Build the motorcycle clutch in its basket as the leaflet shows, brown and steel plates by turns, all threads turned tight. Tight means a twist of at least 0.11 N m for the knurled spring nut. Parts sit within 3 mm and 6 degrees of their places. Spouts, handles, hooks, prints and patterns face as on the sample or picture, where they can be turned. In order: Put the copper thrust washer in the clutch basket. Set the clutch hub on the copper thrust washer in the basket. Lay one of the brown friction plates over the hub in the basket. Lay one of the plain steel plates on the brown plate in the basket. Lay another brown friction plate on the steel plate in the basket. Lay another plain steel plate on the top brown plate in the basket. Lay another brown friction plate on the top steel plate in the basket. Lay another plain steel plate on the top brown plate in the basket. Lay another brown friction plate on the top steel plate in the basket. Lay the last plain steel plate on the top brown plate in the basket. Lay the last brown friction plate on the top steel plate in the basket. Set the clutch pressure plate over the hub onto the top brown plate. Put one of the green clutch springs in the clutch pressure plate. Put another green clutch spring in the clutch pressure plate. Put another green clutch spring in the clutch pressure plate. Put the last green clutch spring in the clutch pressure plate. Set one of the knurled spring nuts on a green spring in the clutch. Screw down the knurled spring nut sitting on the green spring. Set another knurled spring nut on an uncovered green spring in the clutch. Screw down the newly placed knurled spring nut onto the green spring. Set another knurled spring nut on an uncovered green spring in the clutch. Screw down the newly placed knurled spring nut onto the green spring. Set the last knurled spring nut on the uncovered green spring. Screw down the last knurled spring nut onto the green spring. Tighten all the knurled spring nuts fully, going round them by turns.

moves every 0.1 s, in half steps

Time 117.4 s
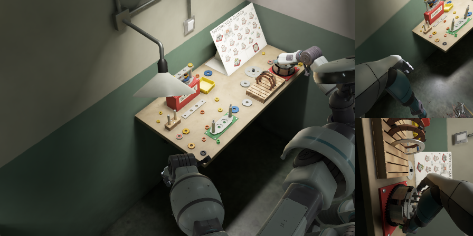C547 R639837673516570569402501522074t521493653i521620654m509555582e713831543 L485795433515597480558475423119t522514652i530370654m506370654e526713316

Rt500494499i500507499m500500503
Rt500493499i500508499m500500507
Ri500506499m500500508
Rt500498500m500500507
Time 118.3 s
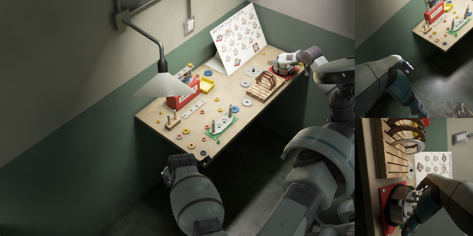C547 R639837673516570569402501522086t521486652i521629653m509554593e713831543 L485795433515597480558475423119t522514652i530370654m506370654e526713316

R495470495500502500500e492500508
R474460474502512494500e465514500
R449460451503524488500e436530492
R431458435506532487500e414538488
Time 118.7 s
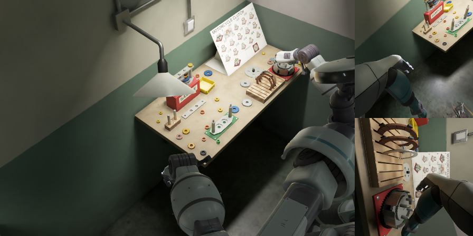C547 R634829668524569569405504530086t521486652i521629653m509554593e706834543 L486795433515597480558475423119t522514652i530370654m506370654e526712316

R422462424508534486500e399538484
R413470417509536484500
R410480412509536484500
R408500408508532488500
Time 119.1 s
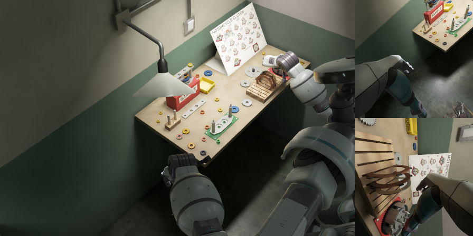C547 R618823651548561563416511554086t521486652i521629653m509554593e684841539 L485795433515597479558475423119t522514652i530370654m506370654e526713317

R408514406505526489500
R411526409505518491500
R421532418504512495500
R441530436501506496500
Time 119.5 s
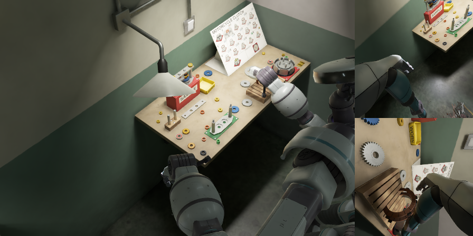C547 R600827631560556557426513566086t521486652i521629653m509554593e667846530 L485795433515597480558475423119t522514652i530370654m506370654e526713317

R460520458501504498500
R481510480
hold
hold
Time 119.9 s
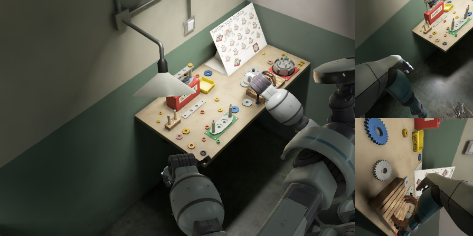C547 R594830626562555556427513567086t521486652i521629653m509554593e663847526 L485795433515597480558475423119t522514652i530370654m506370654e526712316

hold
hold
hold
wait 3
R510508509
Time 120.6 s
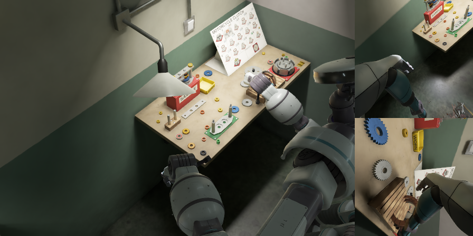C547 R595830626562555556427513567086t521486652i521629653m509554593e663847526 L485795433515597480558475423119t522514652i530370654m506370654e526712316

R518516518
R521520521
R519518520
R518518518
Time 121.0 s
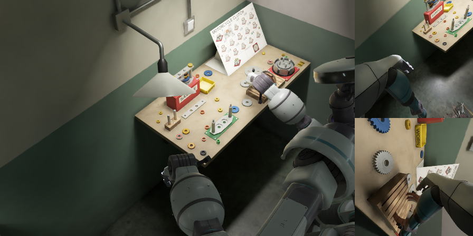C547 R599834630562555556427513567086t521486652i521629653m509554593e667847527 L485795433515597480558475423119t522514652i530370654m506370654e526712316

R517514513
R510508507
R503502503
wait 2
Rt500505501i500497501
